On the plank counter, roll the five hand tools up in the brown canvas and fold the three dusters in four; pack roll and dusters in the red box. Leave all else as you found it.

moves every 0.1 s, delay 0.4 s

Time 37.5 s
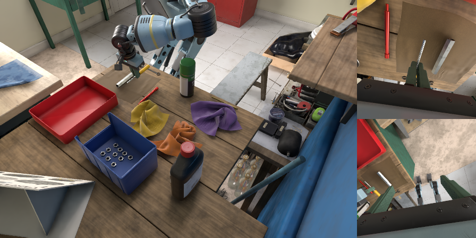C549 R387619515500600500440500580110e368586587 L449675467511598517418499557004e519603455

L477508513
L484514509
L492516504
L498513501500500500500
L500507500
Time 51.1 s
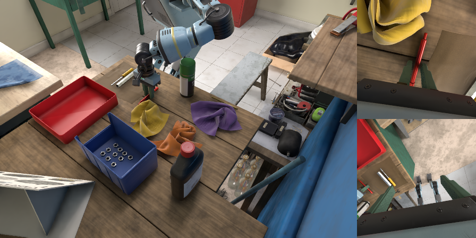C549 R387619515500600500440500580110e368585587 L465689449500600500419500558022e537607460

hold
hold
L499490500
L497480502
L493473507
L488474512
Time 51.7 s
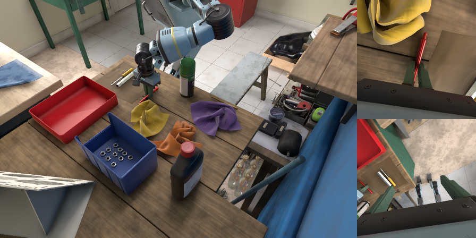C549 R387619515500600500440500580110e368585587 L465689449500600500419500558010e537607460

L481482519
L475491524
L472497527
L472498528500499500500e471497492
L473498528e468496493
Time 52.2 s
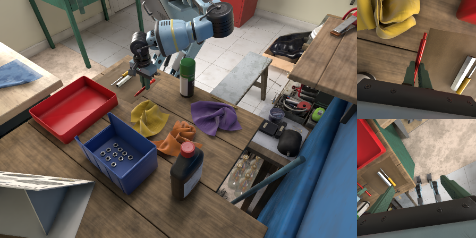C549 R387619515500600500440500580110e368585587 L461678452500600500419500558010e537606460

L472498528e469495493
L473498527500499500500
L473497526
L476502522
L482509518
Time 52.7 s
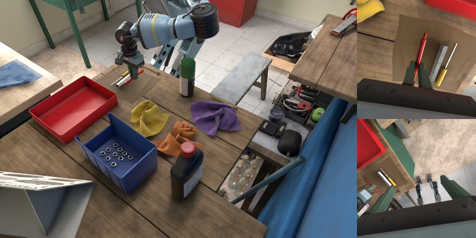C549 R387619515500600500440500580110e368585587 L446676467500600500418500558010e523604456

L488512511
L493511506
L497507502
hold
L500500500
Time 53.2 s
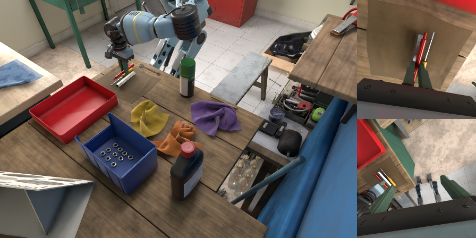C549 R387619515500600500440500580110e368585587 L434678479500600500418501557010e506605454

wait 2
L500502499
L500504499
L499505499500499500500
L499504500
L499504500
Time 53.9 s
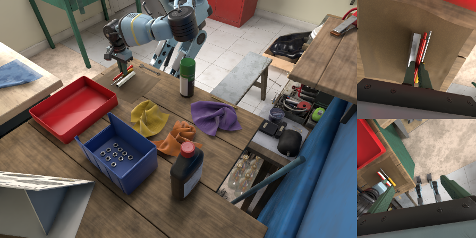C549 R387619515500600500440500580110e368585587 L433680480500600500418500557010e503606454

L499504500
L500503499
hold
L500500500
hold
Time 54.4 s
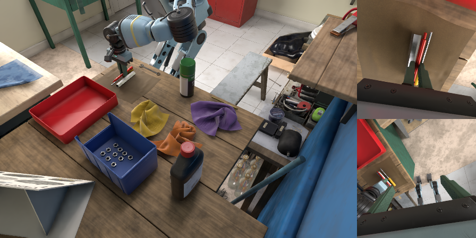C549 R387619515500600500440500580110e368585587 L433683479500600500417500556010e503607454

hold
L500501500
L500502500
L500502500
L500502500
L500502500
L500502500501500500500
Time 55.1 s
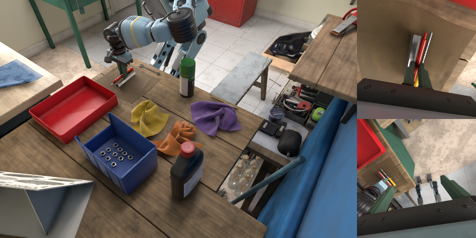C549 R387619515500600500440500580110e368585587 L432684479500600500417500556010e503607454

L500500500500500500500
hold
hold
hold
hold
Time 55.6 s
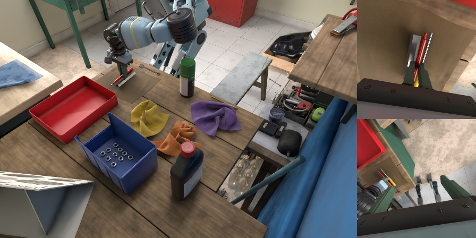C549 R387619515500600500440500580110e368585587 L432684479500600500417500556010e502608454

hold
L500500500500500500510
L500500500501500500507
hold
hold
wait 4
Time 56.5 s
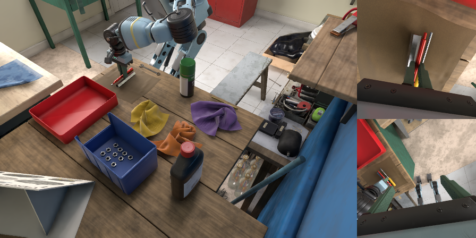C549 R387619515500600500440500580110e368585587 L432684479500600501417500556012e503608454

L500488500
L501474499
L506462495500503500500
L512458490500506500500
L520460482500510500500
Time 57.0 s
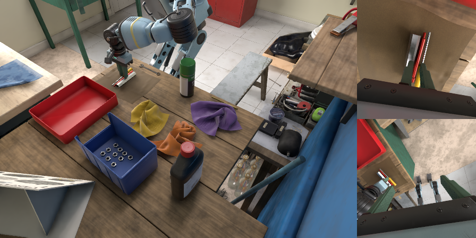C549 R387619515500600500440500580110e368585587 L432684479500600501417500556017e503608454

L527467476499513500500
L531470473499515500500e537491506
L531470472500515499503
L530470472500515499500
L531472473500515499500
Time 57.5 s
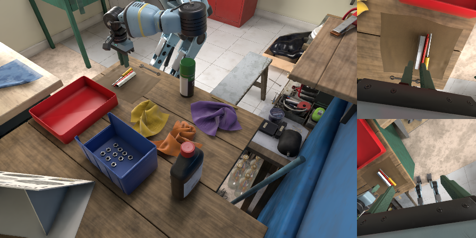C549 R387619515500600500440500580110e368585587 L439664473500600500424500565017e512602454

L533472472500515500500
L535476473499516500500
L537481475499516499500
L537486477500516499500
L538490478500517499500
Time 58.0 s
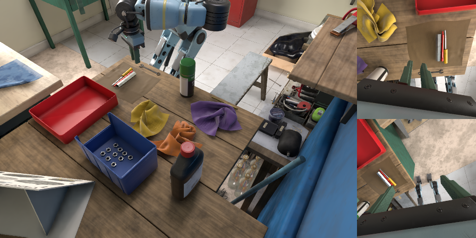C549 R387619515500600500440500580110e368585587 L456648458500600500445500584020e531599458

L540494479500517500500
L542496480499517500500e527511516
L542498481499516499500e524512516
L542498482500516499500e521511515
Re499500500 L542497481500517499500e519511515
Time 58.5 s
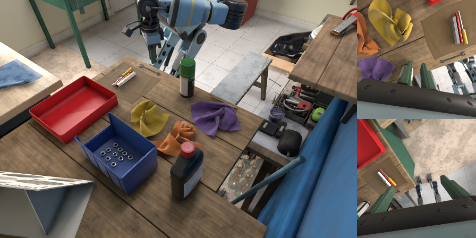C549 R387619515500600500440500580110e368585587 L476639446500600500473500596020e547601465

L542499482500517500500
L541501485500517500500
L543505488499517499500
L543508492499516499500e522498521
L544513496500515499500
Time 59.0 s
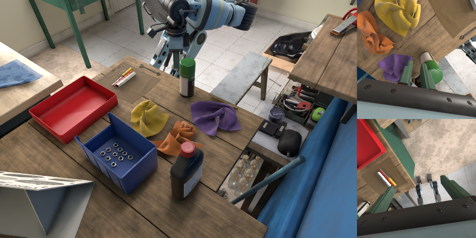C549 R387619515500600500440500580110e368586587 L498638435500600500504500600020e559607474

Re499499500 L546517501500515499500e525486531
L546521505500515500500
L545522508499515500500
L543525509499514500500
L540529510500513500500
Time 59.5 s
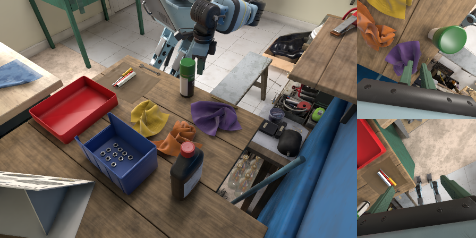C549 R387619515500600500440500580110e368585587 L521642431500600500533500595020e570609484

L531536508500510500500e511507524
L521542506500506500500e507508517
L511542504e503508508
L505538502e501507503
L501530501
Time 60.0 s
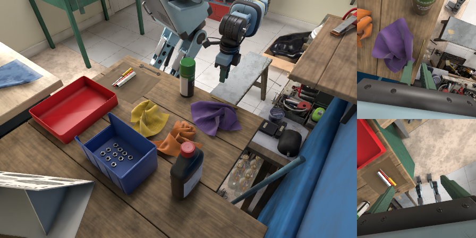C549 R387619515500600500440500580110e368585587 L544656435499600500556500583020e581607502

L500521501
L500510500
L500503500
hold
hold
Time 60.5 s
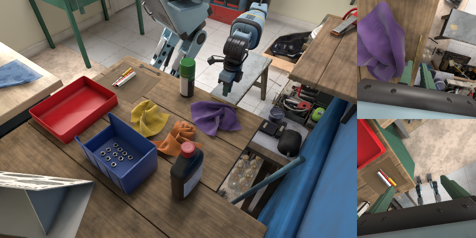C549 R387619515500600500440500580110e368586587 L549676437500600500558500581020e583611506

L499504500
L499509500
L499513499500501499500
L499515499
L499515499
L500513500
L499510500e499504498
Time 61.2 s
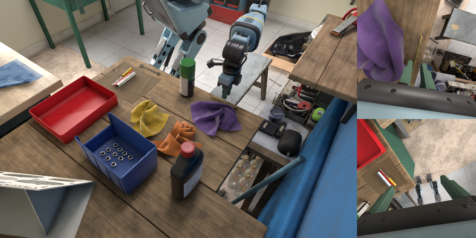C549 R387619515500600500440500580110e368586587 L549679437500600500558500581020e582611505

L499507500e500505501
hold
hold
hold
hold
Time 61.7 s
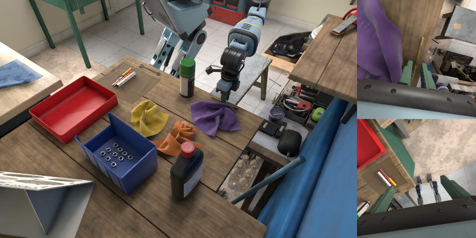C549 R387619515500600500440500580110e368585587 L548687436501600500559500581020e582612503

hold
L500502500
L500503500
L500503499
L501503499500500501500
L501504500
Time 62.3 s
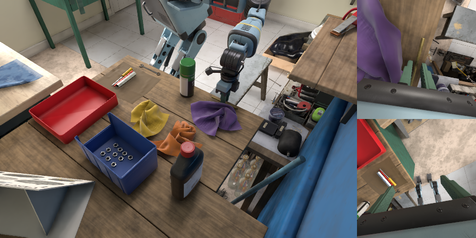C549 R387619515500600500440500580110e368585587 L548688437500600500559500581020e581612504

L500504501
L500500500
hold
hold
hold
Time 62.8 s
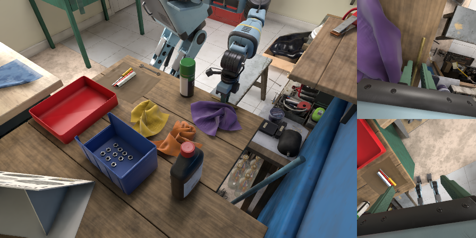C549 R387619515500600500440500580110e368585587 L548689436500600500559500581020e581613503

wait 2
L500500500500500500495
hold
L500500501500500500495
L500500501500500500495
L500500500500500500496
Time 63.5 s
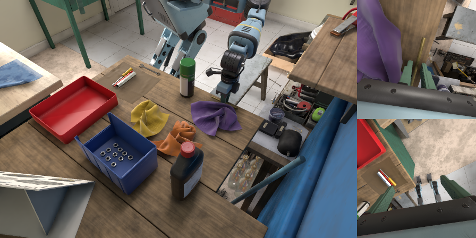C549 R387619515500600500440500580110e368585587 L548689436500600500559500581020e581613503

L500500500500500500497
hold
hold
L500500500500500500497
hold
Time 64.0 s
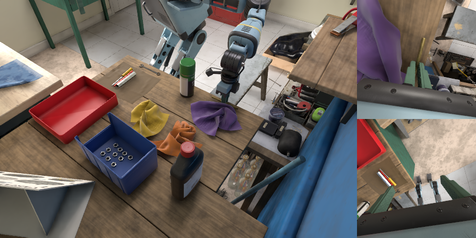C549 R387619515500600500440500580110e368585587 L548689436500600500559500581008e581613503

hold
L499495499
L499491499
L499489499
L499488499
L499488498500500499500
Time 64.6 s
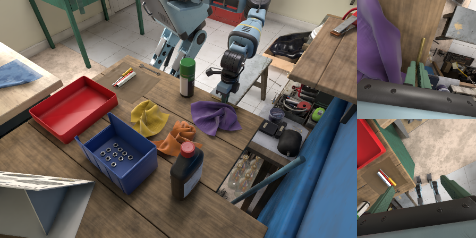C549 R387619515500600500440500580110e368585587 L548689436500600500559500581007e581613503

L499489498
L499494499
hold
hold
L499488498
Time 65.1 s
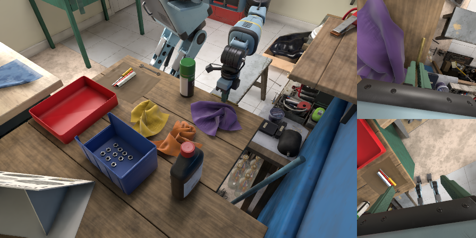C549 R387619515500600500440500580110e368585587 L548683436500600500559500581007e582611503

L497475496e500500500
L496463495e499499498
L496457494e498494495
L494455493e497494493
L490455493500499501500
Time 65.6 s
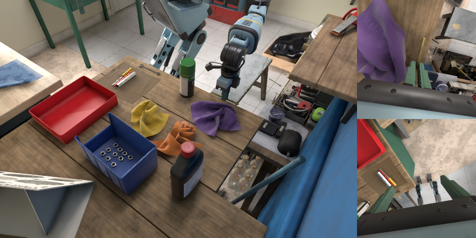C549 R387619515500600500440500580110e368585587 L548680435501600500559500581007e582610503

L484459494501496501500
L476463494501493500500
L470471494500489499500
L464477495500485500500e486490477
L459481496500483500500
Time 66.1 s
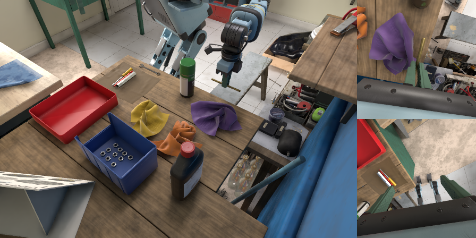C549 R387619515500600500440500580110e368586587 L544658432500600500558500581007e580608501

L456484497500483500500
L456488499500484500500
L456490501500483501500
L457493506500483501500
L458495509500483500500
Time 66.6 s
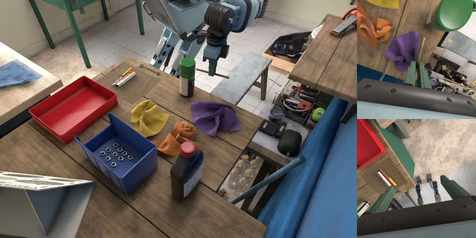C549 R387619515500600500440500580110e368585587 L527642429500600500539500592007e574603489

L459499513501483500500
L459501516501483500500
L459504518500483500500
L459505520500483501500
L460505520500483501500
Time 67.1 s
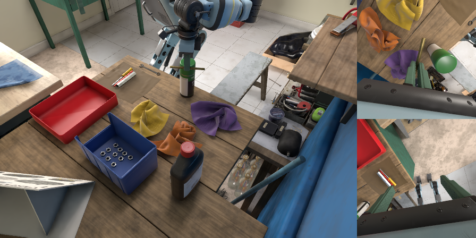C549 R387619515500600500440500580110e368585587 L504638431500600500509500600007e563602477

L460506521500483500500
L460508521500483500500
L461510522500484501500
L463513523501484501500
L465516523501485500500e473502487
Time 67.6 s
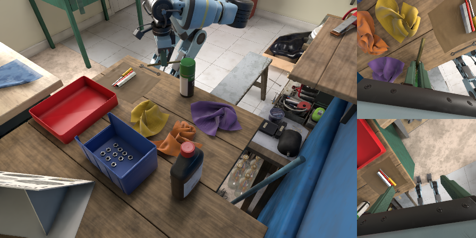C549 R387619515500600500440500580110e368585587 L482640441500600500477500597007e552603468

L466520524500486500500
L468522524500487501500
L470526526500488501500
L471527526500488500500
L471527526500488500500
